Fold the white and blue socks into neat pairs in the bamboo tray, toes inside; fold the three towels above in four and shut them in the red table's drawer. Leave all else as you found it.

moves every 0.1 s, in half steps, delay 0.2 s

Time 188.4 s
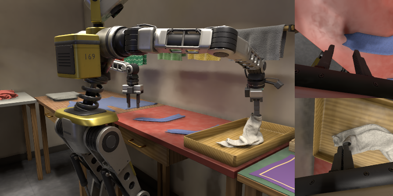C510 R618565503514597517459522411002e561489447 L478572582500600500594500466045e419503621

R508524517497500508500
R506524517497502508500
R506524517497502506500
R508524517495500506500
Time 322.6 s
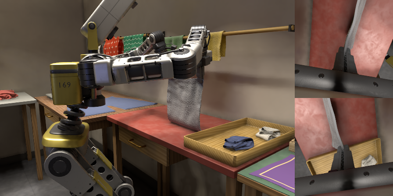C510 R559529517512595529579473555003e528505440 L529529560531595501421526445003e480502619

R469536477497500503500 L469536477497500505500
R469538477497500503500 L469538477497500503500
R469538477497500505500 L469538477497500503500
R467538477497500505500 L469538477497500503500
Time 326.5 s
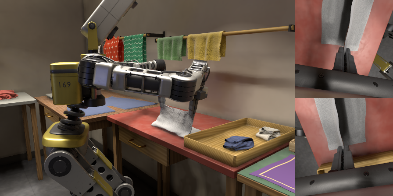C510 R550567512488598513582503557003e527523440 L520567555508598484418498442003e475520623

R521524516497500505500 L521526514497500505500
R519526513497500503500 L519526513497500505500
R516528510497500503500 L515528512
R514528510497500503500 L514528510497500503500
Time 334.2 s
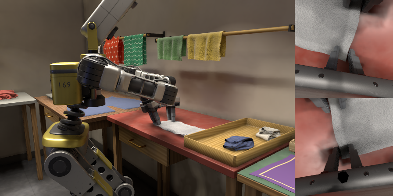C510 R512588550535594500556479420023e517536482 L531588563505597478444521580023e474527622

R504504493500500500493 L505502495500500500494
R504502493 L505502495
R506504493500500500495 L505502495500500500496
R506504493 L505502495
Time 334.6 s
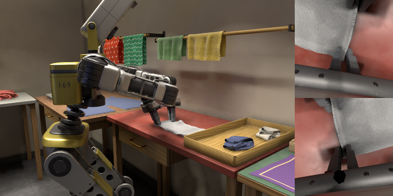C510 R513588548536593501556479420013e518536481 L532588562505597478444521580012e475527621

R504504493 L503504495500500500497
L503502497
R501506496 L500506500500498502504
hold
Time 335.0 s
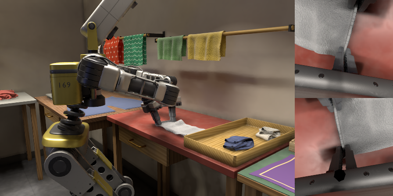C510 R513587547536593501556479420009e519536479 L533588561505597478444521580004e476528621

L500504500500500500500
hold
hold
R500500500500500500500 L500500500
hold
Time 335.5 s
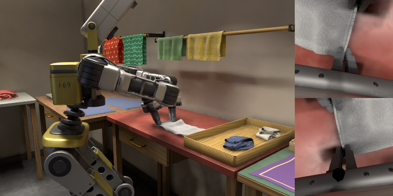C510 R513587547536593501556479420009e519536479 L533588561505597478444521580007e476528621

hold
L500502500500500500497
hold
hold
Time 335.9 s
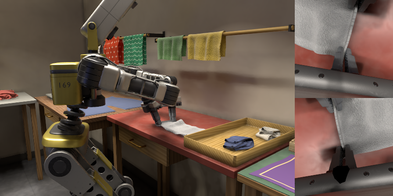C510 R513587547536593501556479420008e519536479 L533588560505597478444521580005e476528621

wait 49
R500500498 L502498500
R500490498 L502488500
R501482496 L502478500
R501478496500500502500 L504472501
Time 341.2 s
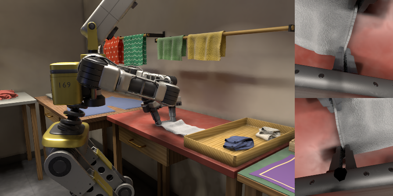C510 R513586547536593501556479420007e519535479 L533587560505597478444521580004e476527621

R503474495 L505472497502500500500
R506468491500500502500 L508468492
R507464487503500503500e512480485 L511464488503500503500
R508462486503500503500e518466480 L510462486503500503500
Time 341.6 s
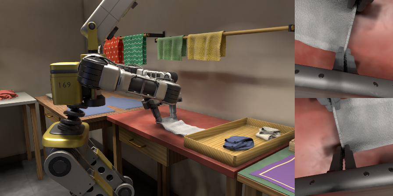C510 R514580546535594501556480420007e520533478 L534580560505598478444520580004e478525620

R510464484503500503500e518462478 L512464485505500503500
R513468481503500503500e515474475 L513470483505500503500
R516474477505500503500e515484467 L516472479505500503500
R514476477505500505500 L516474477506500501500
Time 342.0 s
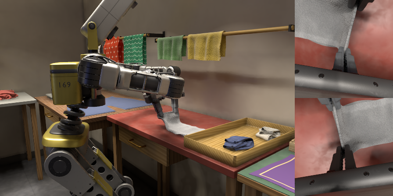C510 R516574543533594504557483420007e523528474 L536574557502598481443517581004e482523618

R516474479505500505500 L516474477506500501500
R516472477503500503500 L516474477505500503500
R517476475503500503500 L519476476505500503500
R520480470505502503495 L522480472505500503500
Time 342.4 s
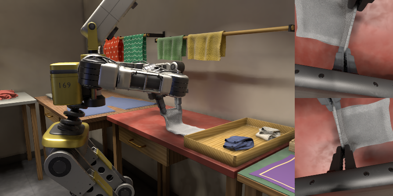C510 R520567538530595508557488419006e526524466 L539567551500599485443512581004e490519611

R523484467505502503500 L523484467505500503500
R524486465505500503500 L525488465505500503500
R524488465505500505500 L525488465505500503500
R524488465505500505500 L525486467505500503500
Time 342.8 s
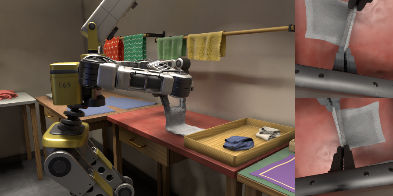C510 R524564532528595511557492418004e527524459 L543564545497599488443508582004e495518605

R520488470503500503500 L520488472506500501500
R510494484 L510494484
R503498497
hold
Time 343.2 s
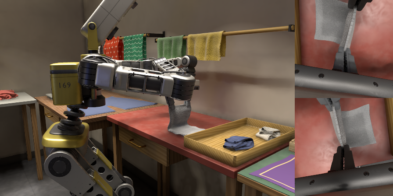C510 R529561525526596514557497418004e528524448 L548561539495600492443503582004e502515595

R500500500
hold
hold
R511508482503500503500 L513508483503500503500
R524516465507500506500 L525516467507500506500e526494447
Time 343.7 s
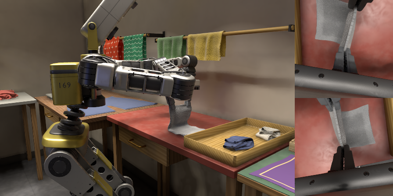C510 R529561525526596514557496418004e528524448 L548561539495600492443504582004e502515595

R530520456509500506500 L530520456509500506500
R529520460509500506500 L529518460507500504500
R526526463507500506500 L526526463507500504500
R524534465507500506500 L525536467507500504500
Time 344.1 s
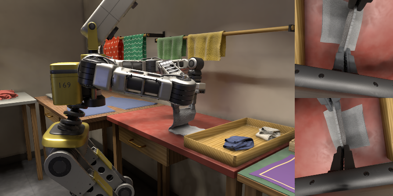C510 R534565517522596519558503418004e526527436 L554565531491600497443497582004e507515583

R523540467509500504500 L523540467509500504500
R521540468509500504500 L523538469509500504500
R517536475507500506500 L519536476
R513532483 L513534483504500501500
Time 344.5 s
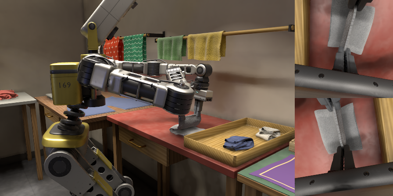C510 R539573510519595525557510419004e522532426 L559573524486599503443490581004e510518568

R510532486503500503500 L511532488504500501500
R510532484503500503500 L510530486506500501500
R507532487 L509530488
R504528491 L506528491
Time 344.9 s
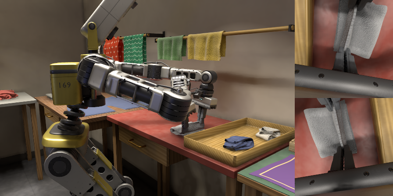C510 R542580507516595527557513419004e519535421 L561580520485599506443487581004e510521558

R501518496 L505518497
hold
R498504500
hold
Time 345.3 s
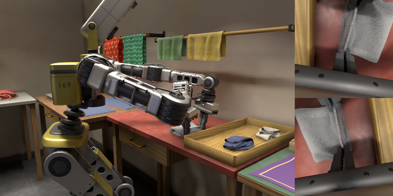C510 R543583506517595527557514419004e518537420 L562584519485599506443486581004e510522554

R498504500500500500510 L500502500500500500510
R500504498500500500505 L502502499500500500506
R501504496500500502510 L503502497498500500503
R503500495498500500500e501492496 L503500495
R503502495498500500512e501492496 L503502495498500500509
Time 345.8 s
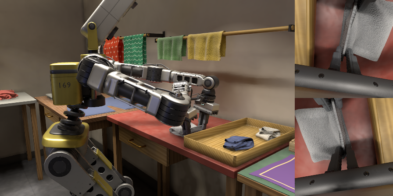C510 R543584505516595528557514419009e518537420 L562584519485599506443486581009e510522554

R505500495 L504502493
R506502493498500500500 L504502493
R506500491 L505502489499500498500
R509502488499500498500 L507502487
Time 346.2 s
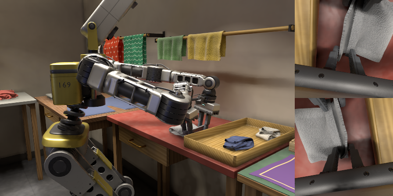C510 R544584504516595527557513419026e518536419 L563584518485599505443487581026e510522552

R512500485 L510502486498500500500
R510496484497500497500 L510496484496500499500
R504468493493500496500 L506468491493500494500
R497442503489498493503 L499440504492498492504
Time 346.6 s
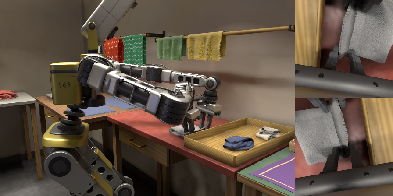C510 R545584502518595526557511419026e517535418 L565584516486599504443489581026e509522548

R496442509490486491500 L489442526490486491500e508478607
R495460511490474489503 L480460538490472491503e499484617
R498470510490466489500 L475470547490466489500
R495472511490464489503 L473470547490466489503
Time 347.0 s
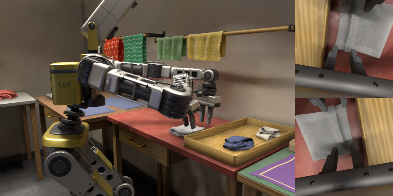C510 R545574502522595521563502422032e520530420 L564574518492600497437498578033e510518566

R495470511490466489500 L473470547488466491500
R495472511490466489503 L475472547488464491503
R497472512490466489500 L475474547490464489500
R497472512490466489504 L475472547490466489503
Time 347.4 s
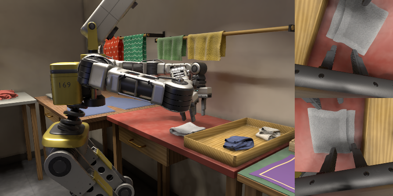C510 R544568504524595519580491441038e522526423 L558568528503599488420509559039e505517587

R495470511490466489500 L475470547490466491500
R495470511490466489503 L477472548490466491503
R497472512490466489500 L477472548490466491500
R498474510490468489500e506470508 L478474546492468492500
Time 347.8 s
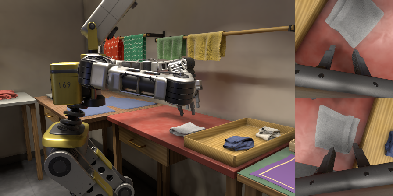C510 R544562507527594519592481465045e524521425 L553562538515598483408520535045e497517603

R497484505493480494500e504478507 L484484529495480495500
Le491494510
hold
R502500500500500500500
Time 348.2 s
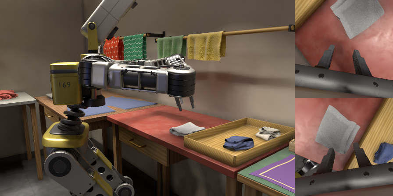C510 R543557508529594519595474483045e525517427 L549557545523596482405526516045e491516610

L500500500
B500500501
B500500509
B500500523
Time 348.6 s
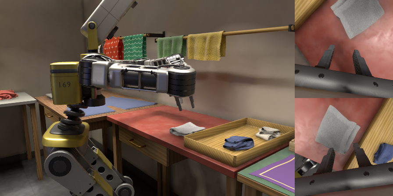C510 R543557508529594519595474484045e525517427 L549557545523596482405526517045e491516610

L499500502 B500500540
R499500502 L499500504 B500500554
B500500564
R499500502 B500500569
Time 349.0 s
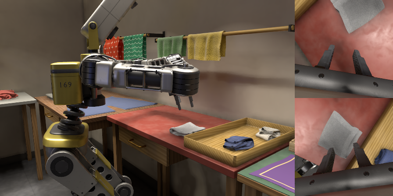C510 R542557517527594521596474491045e533517437 L545557555524596484404526509045e479516616

B500500569
B500500565
B500500557
B500500545
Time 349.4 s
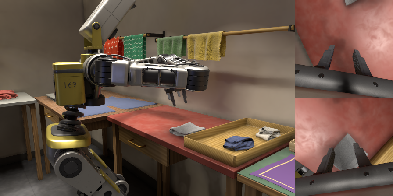C510 R537557539522594526596474511045e544517459 L533557577527596489404526489045e455516623

B500500530
R501500498 B500500514
R502500497 L502500497
hold
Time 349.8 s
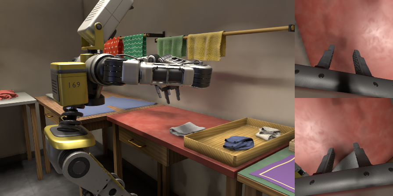C510 R532557552519594529594474522045e548517470 L523557588528596492406526478045e444516624

hold
hold
R509492495504498488500 L501492498504496488500
R520484487507494475500 L505484496507494475503
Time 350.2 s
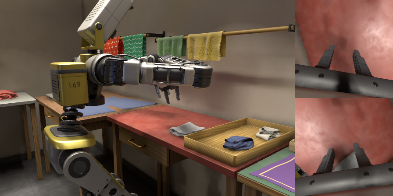C510 R532557551519594529594474522045e548517469 L523557588528596492406526478045e444516624

R522478484509492469500 L504480495509492469500
R522478484508492471503 L505480494510492470500
R522478484508494471500 L505478494510492470500
R522478484507494468500 L505478496508492471500
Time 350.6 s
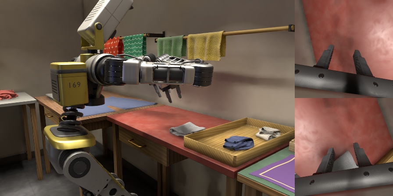C510 R536554549533588535587457524045e548515464 L524554587545590499413543475048e439516626

R521480486507492468500 L504478495508492471500
R522478484508492471500 L504478495510492470500
R522478484508494471500 L505478494510492470500
R521476486508494471503 L504478495509492469503
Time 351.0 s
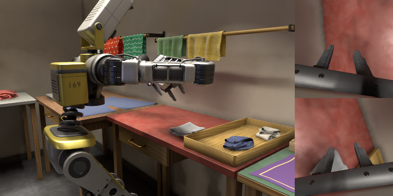C510 R540549546550576542573437526048e548514459 L525549586563577508426562474048e435517627

R521478486508492471500 L504478495508492471500
R521476486509492469500 L504478495509492472500
R527478491512494469500 L511478496513494470500
R531478496515496471500 L520478498515496471500
